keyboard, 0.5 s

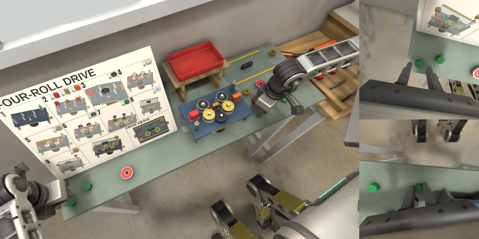R 273 610 343, 0 100 0, -73 0 -68, 21. L -357 581 41, -1 100 1, 91 1 41, 37. Camera 624, -4 89 46, 100 4 0

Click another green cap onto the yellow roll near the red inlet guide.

R> a13 r45 s1 x21
